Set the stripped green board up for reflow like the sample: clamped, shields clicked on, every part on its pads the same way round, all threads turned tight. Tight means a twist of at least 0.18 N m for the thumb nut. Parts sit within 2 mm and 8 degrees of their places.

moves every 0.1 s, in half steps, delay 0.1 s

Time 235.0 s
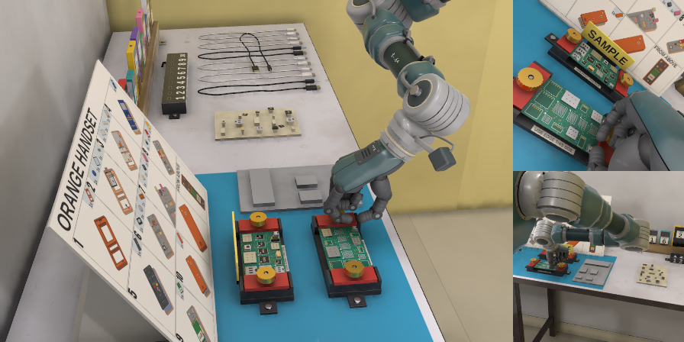C532 R535646439499600501400499493000t518536606i518558608m506544575r490540566l478539559e554589522

R503500497
hold
hold
R497478501500498500500
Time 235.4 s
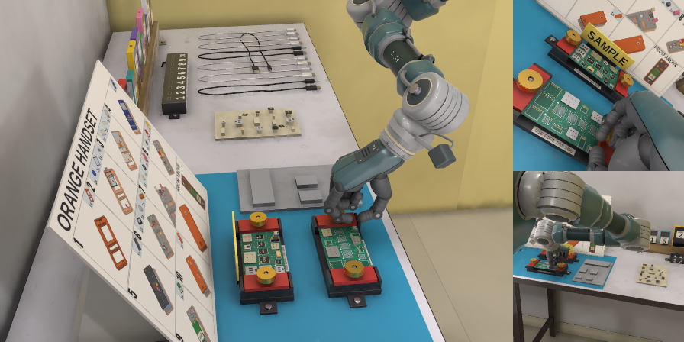C532 R535646438499600500400499493000t518536606i518558608m506544574r490540566l478539559e554588523

R485458505500494500500t500497500i500503500
R448456516500486500500t500495500i500505500
R416472527500476500500e497442551
R386484543500466500500e506436561
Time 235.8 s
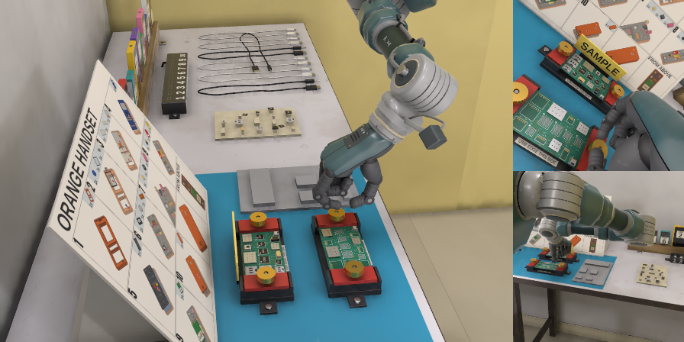C532 R528639441500600500401500486005t518533606i518562608m506544575r490540566l478539559e553584526

R380492553500460500500e512440561
R382498569500454500500e519442561
R395500581500448500500e520440558
R420498589499448502500e522442552
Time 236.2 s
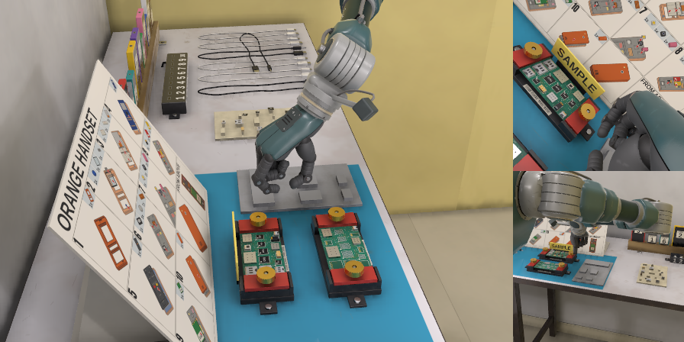C532 R505638452500600501409501458007t518531606i518563608m506544575r490540566l478539559e554572537

R446496588499452502500e521440545
R465498587499454502500e518448535
R479498586499456502500
R494498586499458502500
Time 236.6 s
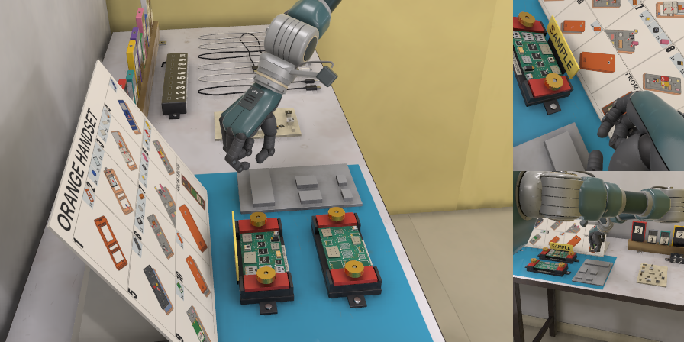C532 R494638470500600500428500431007t518531606i518563608m506544575r490540566l478539559e558560547

R504498588500458500500
R515498597500454500500e552532538
R527500610500448500500
R539502623500444500500
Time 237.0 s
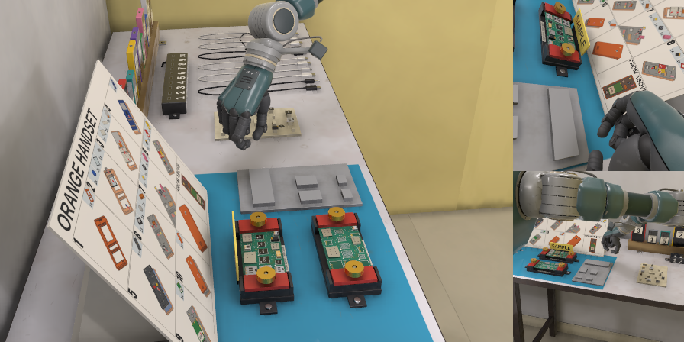C532 R495638489500600500452499412007t518531606i518563608m506544575r490540566l478539559e566560554

R544498627500442500500
R546500628502442501500
R546500628502442501500
R542516611502448501500
